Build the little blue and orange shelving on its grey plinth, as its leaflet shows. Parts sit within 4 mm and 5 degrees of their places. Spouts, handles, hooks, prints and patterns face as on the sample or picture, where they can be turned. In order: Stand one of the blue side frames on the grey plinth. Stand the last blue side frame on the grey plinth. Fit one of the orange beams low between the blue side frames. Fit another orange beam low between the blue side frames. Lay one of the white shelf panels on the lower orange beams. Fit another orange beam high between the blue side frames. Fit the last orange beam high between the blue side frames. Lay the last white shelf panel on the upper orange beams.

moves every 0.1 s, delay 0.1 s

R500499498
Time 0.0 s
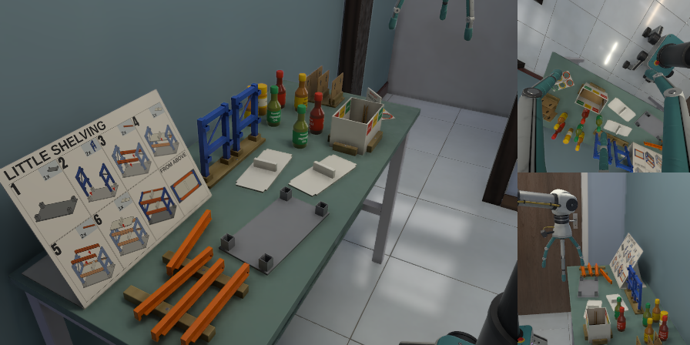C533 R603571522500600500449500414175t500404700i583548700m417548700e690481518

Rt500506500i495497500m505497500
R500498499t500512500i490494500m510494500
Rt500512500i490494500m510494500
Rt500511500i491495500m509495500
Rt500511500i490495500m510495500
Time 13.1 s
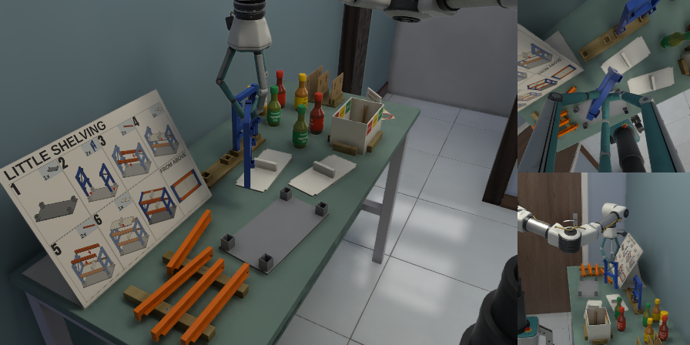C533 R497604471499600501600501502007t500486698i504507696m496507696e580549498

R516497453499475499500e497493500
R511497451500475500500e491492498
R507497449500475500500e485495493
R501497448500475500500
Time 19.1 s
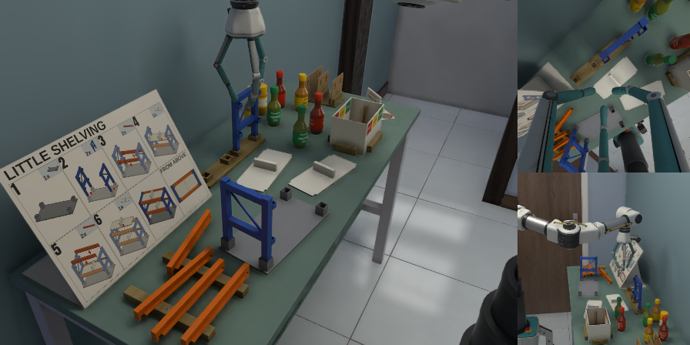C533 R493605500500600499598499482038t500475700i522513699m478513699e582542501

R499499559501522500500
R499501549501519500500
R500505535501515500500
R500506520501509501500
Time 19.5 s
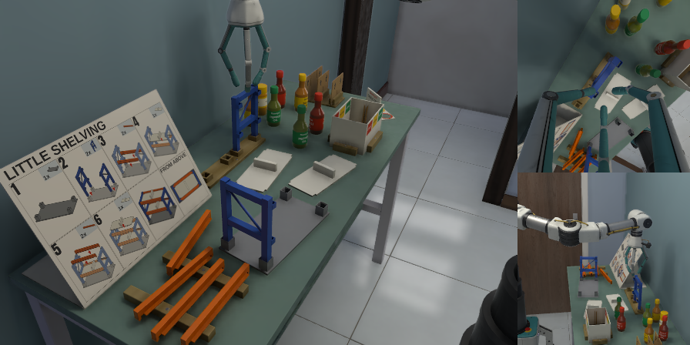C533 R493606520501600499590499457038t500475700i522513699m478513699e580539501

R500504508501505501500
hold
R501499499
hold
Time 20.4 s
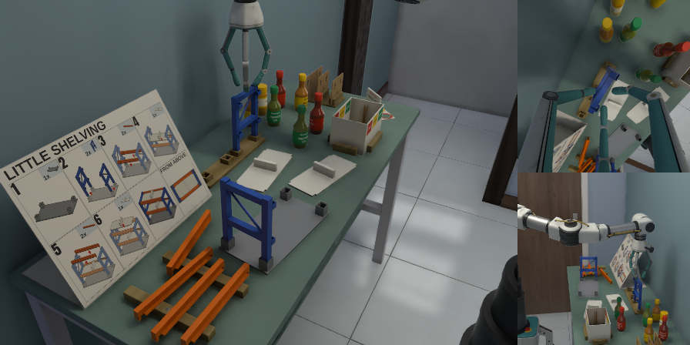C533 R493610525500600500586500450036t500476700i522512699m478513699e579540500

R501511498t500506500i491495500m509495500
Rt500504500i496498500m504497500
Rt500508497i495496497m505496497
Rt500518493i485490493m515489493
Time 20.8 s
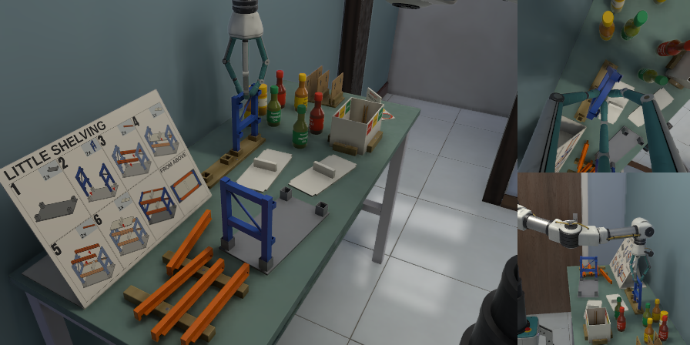C533 R493614525500600500586500450017t500484700i512508700m488508700e579542500

Rt500523490i478485488m523485488
Rt500524490i479482489m522482488
Rt500524490i484481490m516481490
Rt500525490i484480490m516480490
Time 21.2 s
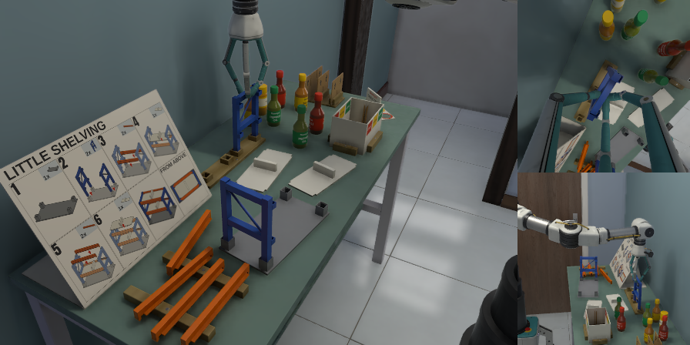C533 R493615525500600500586500450008t500487698i505508696m495508697e579542500

Ri484479490m516479490
hold
Ri485479490m515479490
Rt500525490i486479490m514479490
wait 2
R500488498t500527489i486478490m514478490
R501478498
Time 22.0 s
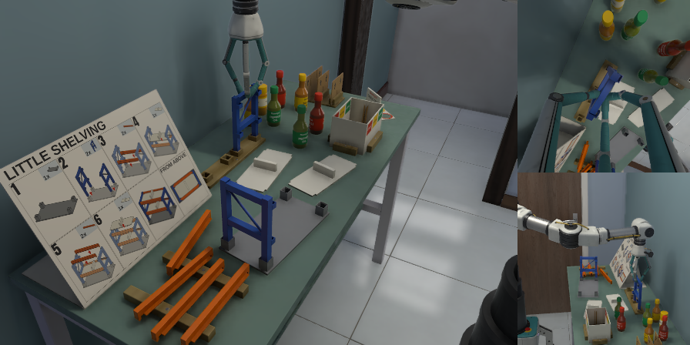C533 R493615525500600500586500450007t500486699i505506697m495506697e579542500

R502470496500503500500
R504470492500508500500
R508477483500514500500t500529488i487478490m513478490
R512486474500519500500
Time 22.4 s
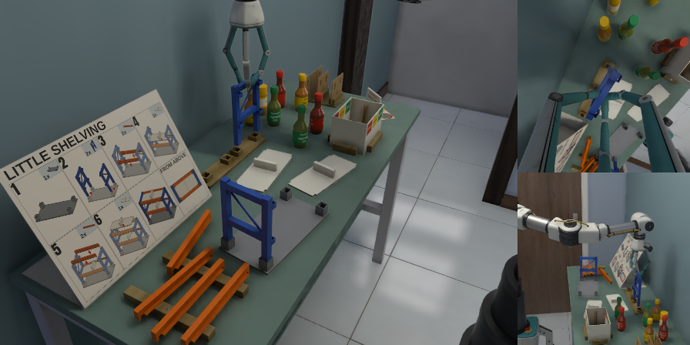C533 R493607524500600500584500445007t500485699i505506696m495506697e580539501

R516493467500523500500i488477491m512477491
R517495465500524500500
R517496465500525500500i489477491m511477491
R517496464500524500500i490477491m510477491e516512504
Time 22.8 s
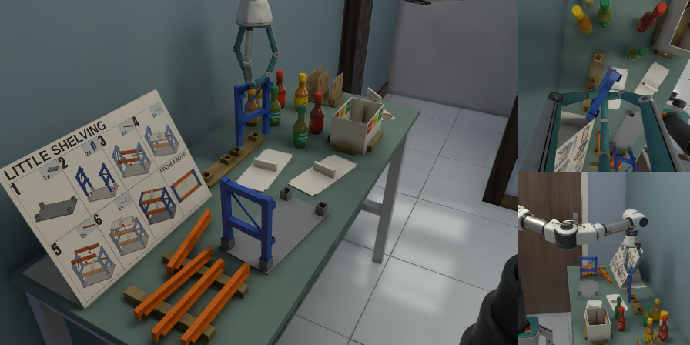C533 R498604514500600500567501426007t500485699i505505697m495505697e586541503

R518497464500524500500i491477491m508477491
R518497464500524500500i492478492
R518497465500525499500
R517497465500525499500
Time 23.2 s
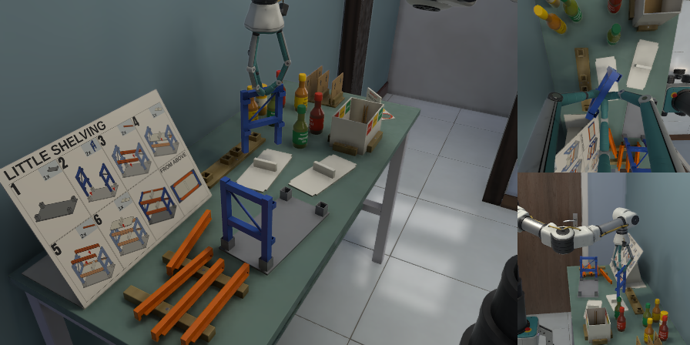C533 R505604501499600501540501408007t500484699i505504697m495505697e593545505

R517496465500525499500t500531487i491477491
R517497465500524500500
R517497464500524500500
R517497464500524500500
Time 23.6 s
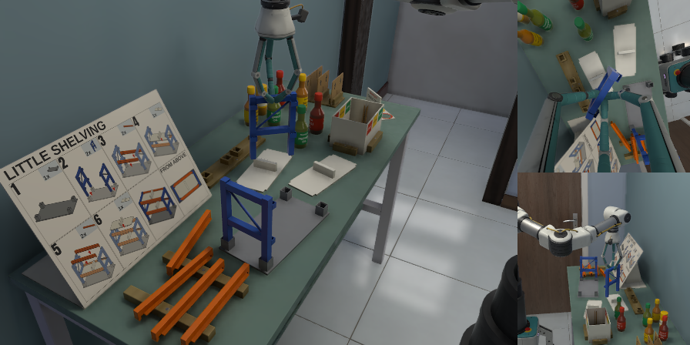C533 R510604489500600501512501401007t500484699i505504697m495504697e596547506

R517496464500525500500e507504501
R517497465499525500500e507497503
R518497465499525500500e506496503
R517497465500524499500
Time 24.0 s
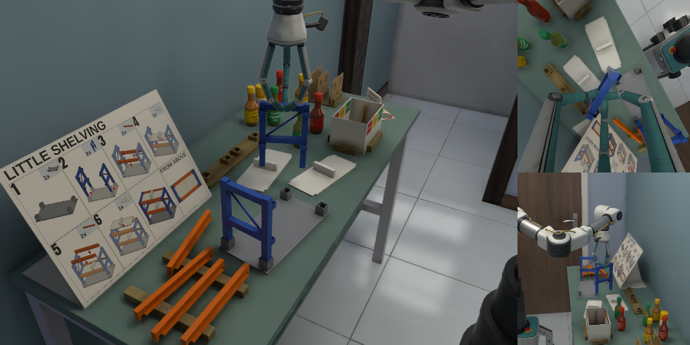C533 R515603479500600501487501401007t500484699i505504697m495504697e598548506

R517497465500524499500e501501500
R517497464500524499500e500495501
R517497466500524500500e501496501
R516498468500522500500e501498501
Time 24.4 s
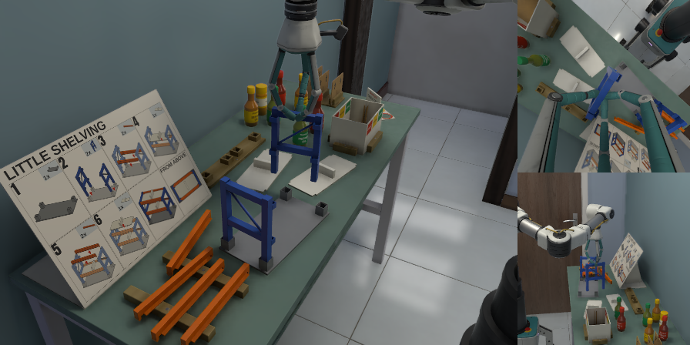C533 R521603466501600502456502410007t500484699i506504697m495504697e598547506

R512501475500518500500
R508504483500514500500
R504504491
hold
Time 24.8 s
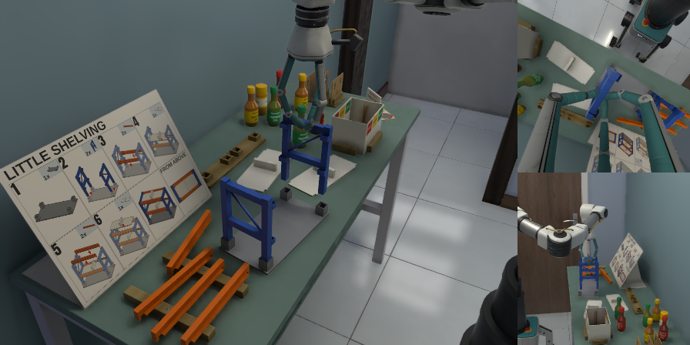C533 R525604460501600502441502419007t500484699i506504697m495504697e597548506

hold
hold
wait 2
R501504497500501500500
R501510496499502500500
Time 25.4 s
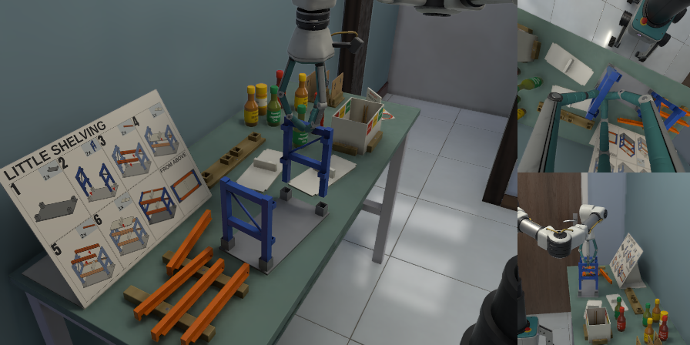C533 R525605459501600501440501420007t500484699i506504697m495504697e597548506

R501514496
R500514497t500532486
R500514498500501500500
R500514498
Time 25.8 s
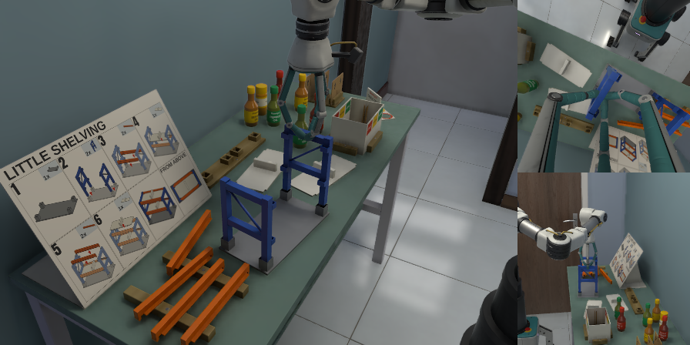C533 R525610459501600500439501421007t500484699i506504697m495504697e598550505

R501515498
R501514498
R500510498
hold
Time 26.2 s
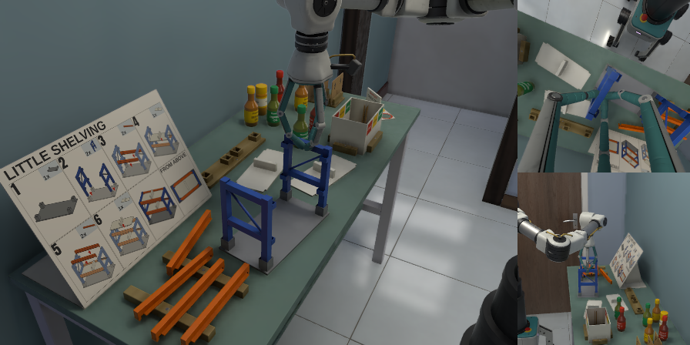C533 R525616458501600500438501421007t500484699i506504697m495504697e599553505

hold
R501500499
hold
Ri491478492m507478492
R501501499t500528488i491482493m507482493
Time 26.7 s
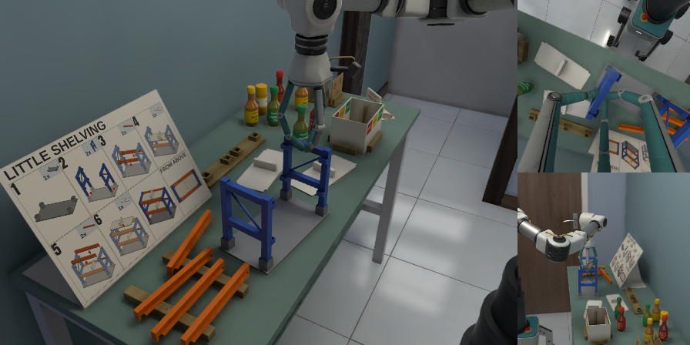C533 R525616458501600500438501421007t500484698i506504697m495505697e599553505

R500500499t500512496i497492498m503492498
Rt500499500i501500500m499500500
R500499499t500499500i501500500m499500500
Rt500499500i502501500m498501500
Rt500499500i502501500m498501500
Rt500496500i505502500m495502500
R501499498t500490500i512506501m486506501
Rt500492501i512506502m487506502
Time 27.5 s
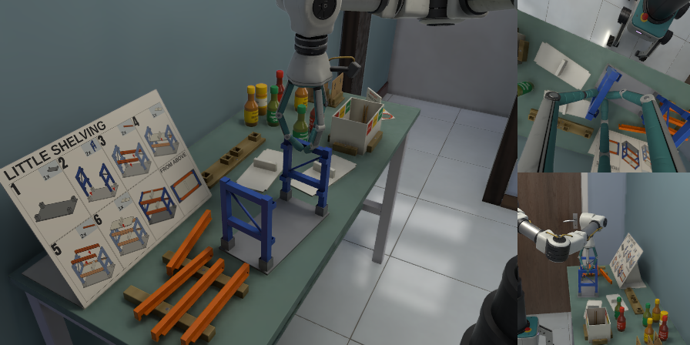C533 R525616458501600500438501421015t500480699i509507697m492507697e599553505

Rt500498501m491504502
Rt500500501i502500501m498500501
R500492499501498500500t500505500i499499501m502498501
R500483499501496500500t500505498i496498499m504497499
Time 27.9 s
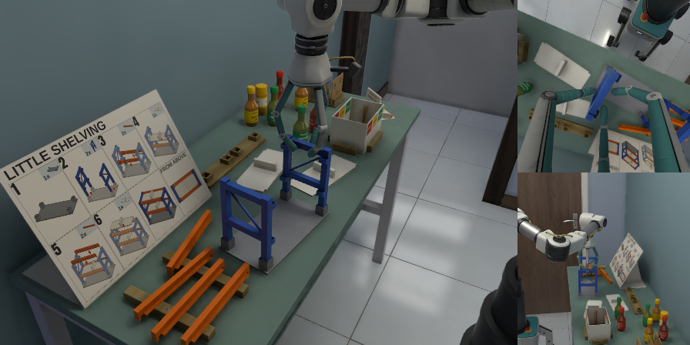C533 R525616458501600500438501421037t500473700i520512699m479512699e599553505

R497473498500491501500t500502499i500500501m500500501
R493468497500485501500t500504499i496497499m504498499
R488471497500480501500t500512497i485491495m515491495
R483479496501477500500t500501501i501500500m499500500
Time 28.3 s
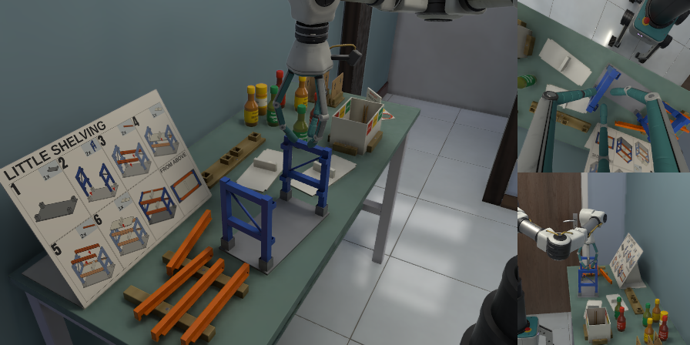C533 R524609458500600501446501416030t500478699i518511699m482510699e597550505

R478490495501476500500i506503502m494503502
R475499494501476500500
R472507493500476501500m497502501
R470512493500476501500
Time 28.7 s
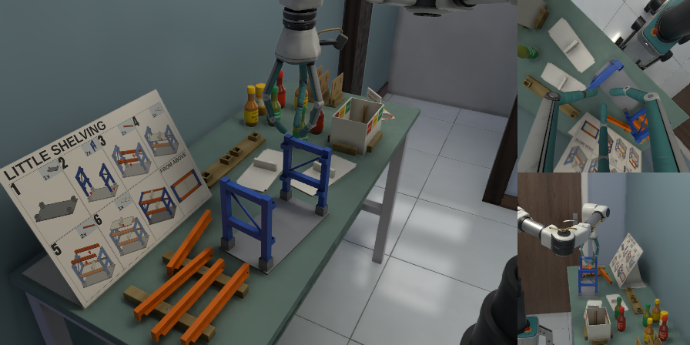C533 R517604457500600501471501404028t500479699i518510699m482510699e590548504

R469516493500476501500
R468518492500475501500
R469519491500475501500
R469519490500476502500
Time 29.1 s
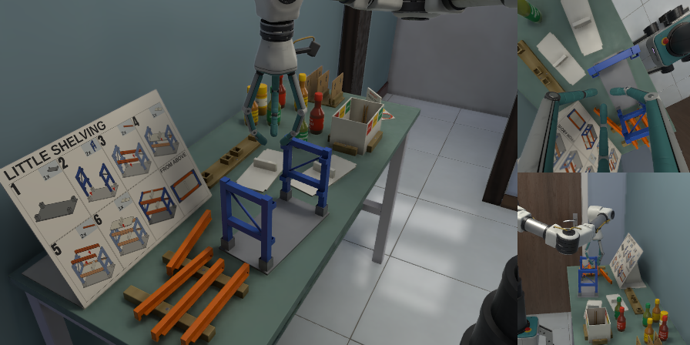C533 R507610455499600501499501400029t500479700i519510699m481510700e583549500

R471519488500476502500
R471519486500476502500
R472519485500476501500
R472519484500476501500
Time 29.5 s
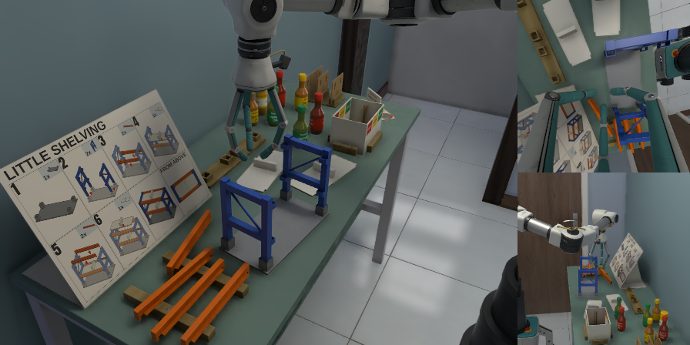C533 R496616452498600500527500404030t500479700i519510699m481510700e575551495

R473519482500476501500
R474519481500475502500
R475519479500476502500
R476519478500476502500
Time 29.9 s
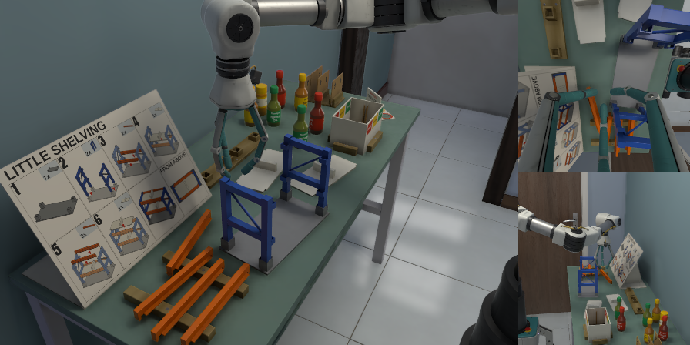C533 R485624446497600499556500417030t500479700i519510699m481510700e565553487

R477520477500476501500
R478520476500476501500
R477519475500476501500
R478519474499476501500
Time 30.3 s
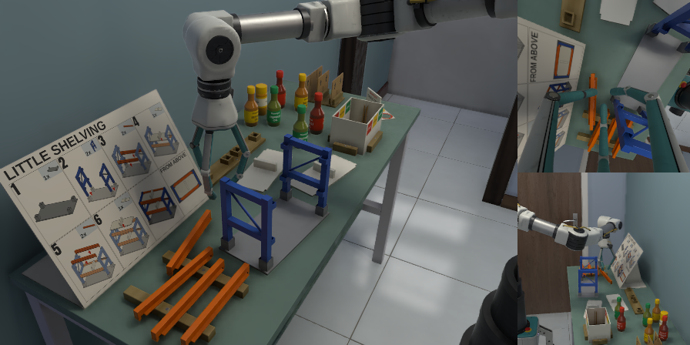C533 R478630439497600498575501434030t500479700i519510699m481510700e560555482

R478518474499476501500
R479518476499477501500
R483516480500480501500
R489516486500485501500
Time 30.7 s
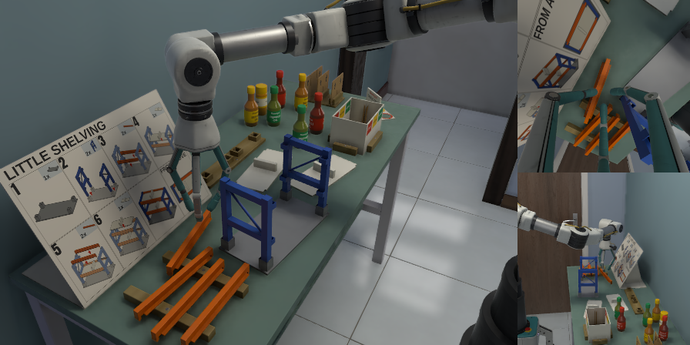C533 R470638430498600495592500460030t500479700i519510699m481510700e551557471

R494511492500491501500
R498506497
hold
hold
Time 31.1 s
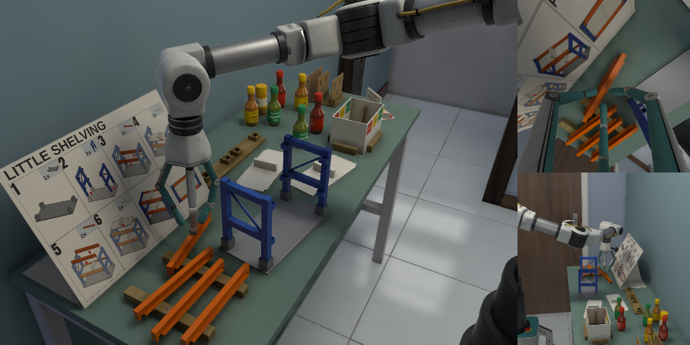C533 R467642427498600495596501470030t500479700i519510699m481510700e550558469

hold
R500507498500500499500
R499515497t500503500i497499500m503499500
R499521496t500505500i496498500m505498500
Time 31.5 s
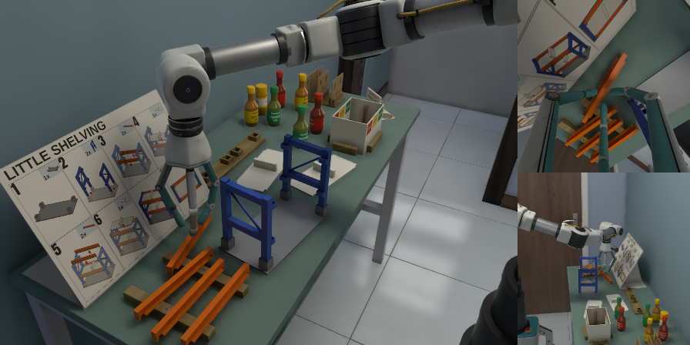C533 R467644427498600495596500471028t500480700i518510699m482510700e549559468

R499519497t500505500i496498500m505497500
R500512498t500505500i496498500m505497500
Rt500505500i496498500m505497500
Rt500505500i496498500m505497500
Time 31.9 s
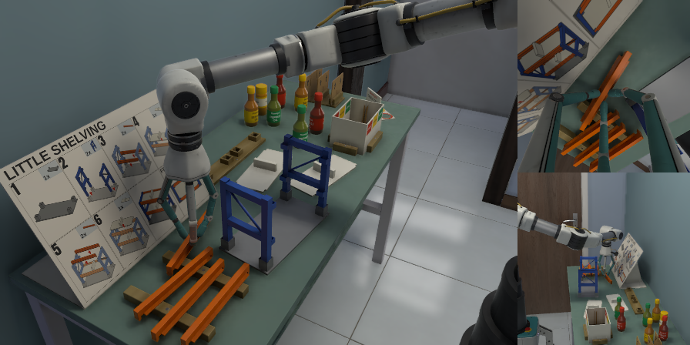C533 R467649427498600495596500471017t500486700i513508699m488507700e549561466

Rt500500499i496497500m500499500
Rt500499500i496497500
Rt500505499i497497499m505496498
Rt500510497i493495496m511493496
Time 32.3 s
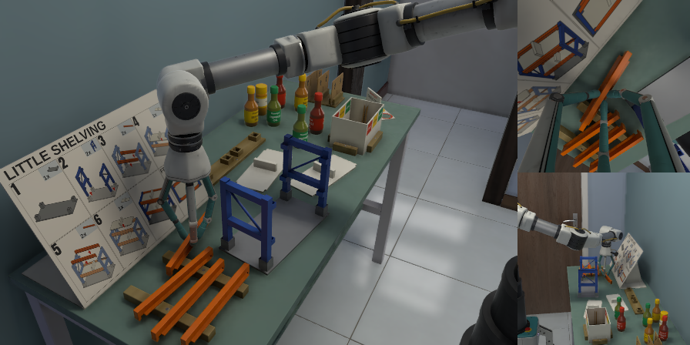C533 R467649427498600495596500471013t500485700i510506700m489507700e549562466

Rt500513496i489493495m514492495
Ri490492495m510492496
R500499499i493492496m506491496
Ri494492497m505491497
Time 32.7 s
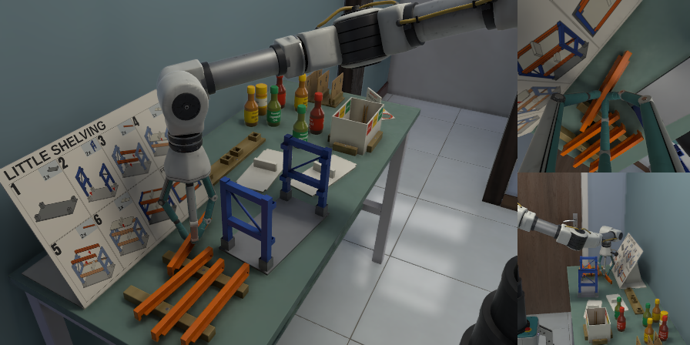C533 R467649427498600495596500471006t500488699i506506698m495506699e549562466

Ri495492497
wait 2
R500500499m504490497
hold
Ri496491497
hold
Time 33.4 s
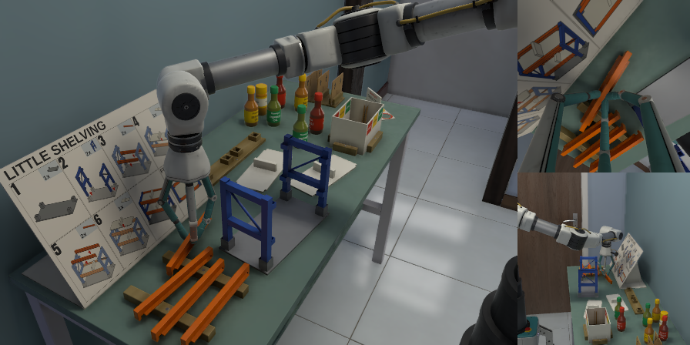C533 R467649427498600495596500471006t500487699i506506698m495506699e549562465

hold
R501490499
R501480500
R503466506501503500500t500512496i497492498m503490497
R506458514501506500500
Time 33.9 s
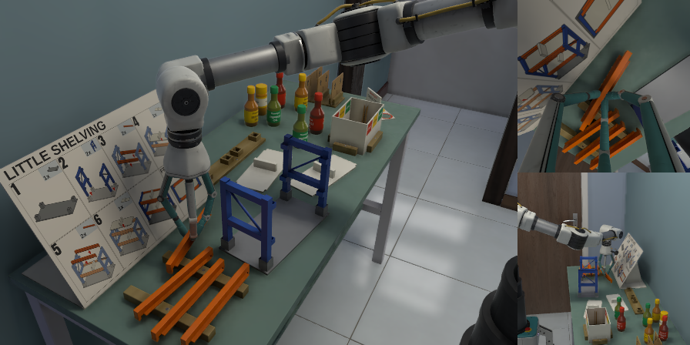C533 R467646427498600495596500470006t500487700i506505698m495505699e549561466

R512459528502509500500
R519465540502511500500i493494497m509493496
R529471545502512500500
R537475542502513500500
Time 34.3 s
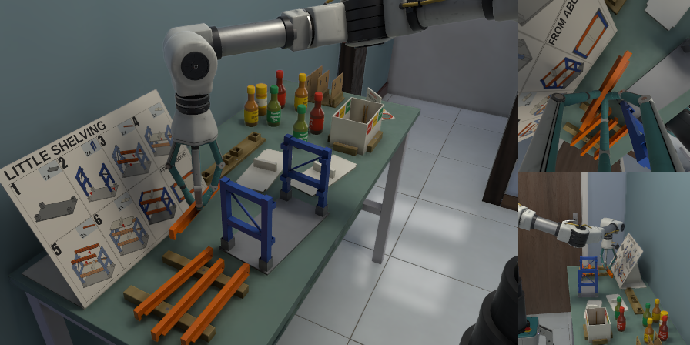C533 R471633437497600497592501461006t500487700i506506698m495506698e553555475

R546476532502513500500
R551479521503512500500
R549486511502511500500
R542495505502510499500
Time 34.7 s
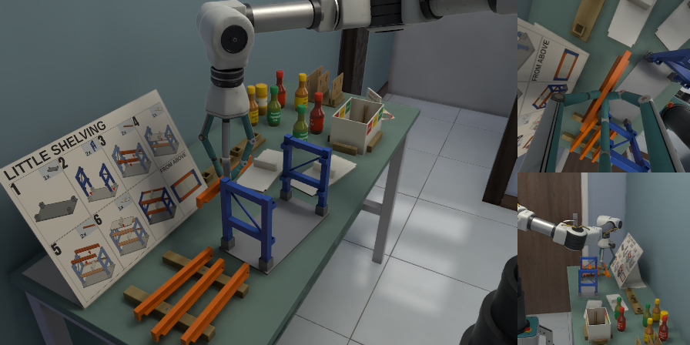C533 R487626448496600500585504447006t500487700i506506698m495506698e566552489

R529507502501508499500
R517514501501505499500t500511496m507491496
R507513500501503499500
hold
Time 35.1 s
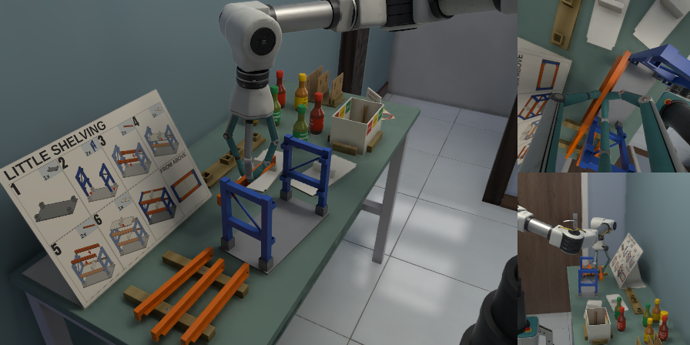C533 R496629450497600502580504440006t500487699i506506698m495506698e575553494

hold
hold
hold
R503500497500498500500
R506502496500496500500
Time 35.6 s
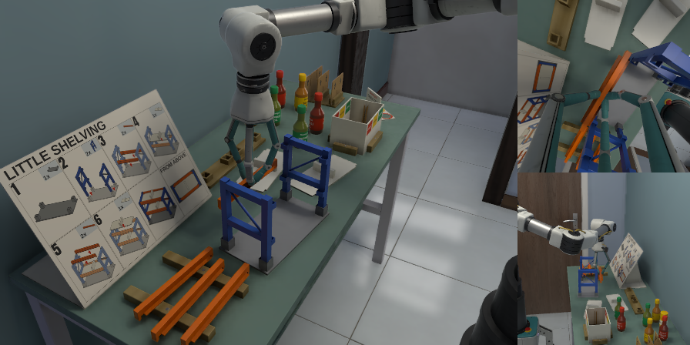C533 R496630449497600502580504440006t500487699i506506698m495506698e574554494

R508502494500496501500
R508501494500496501500
R506500493
R504499494500500500500
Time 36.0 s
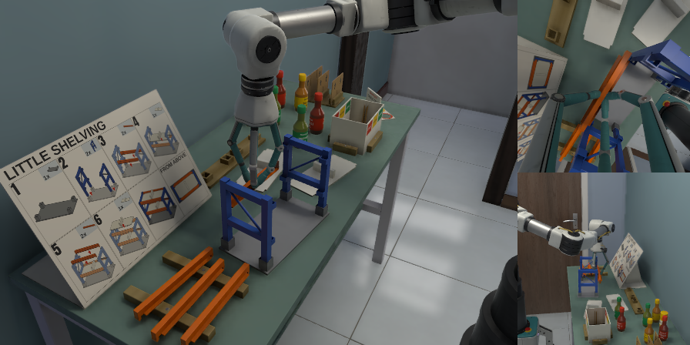C533 R498631448496600502582504443006t500487699i506506698m495506698e576554494

R504499494
R505500494500503500500
R506501494500504500500
R506503495500505500500
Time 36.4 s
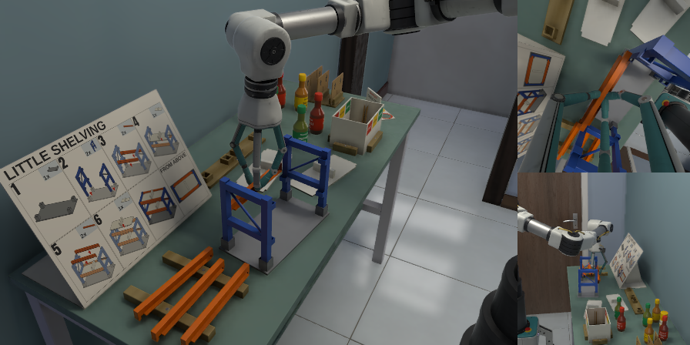C533 R500631446496600502582504443006t500487699i506506698m495506698e576554494

R504505497
R503508498i493492496m506490496
R501509499
R501507499
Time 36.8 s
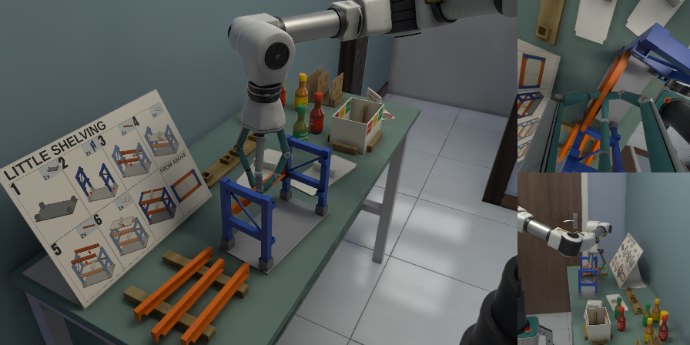C533 R501633445496600502579504439006t500487699i506506698m495506698e577556494

R500504499
Ri494493497
hold
hold
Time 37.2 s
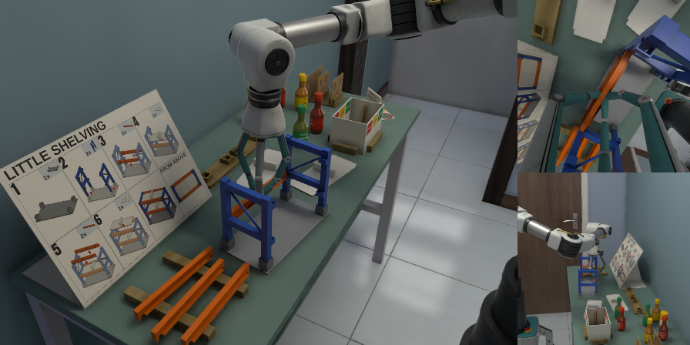C533 R501635445496600502579504439006t500487699i506505698m495505698e577557494

R500499499t500506498i497496498m503495498
R500498499t500499500i500499500m500499500
Ri501500500m499500500
Rt500499500i501501500m498501500
Rt500499500i502501500m498501500
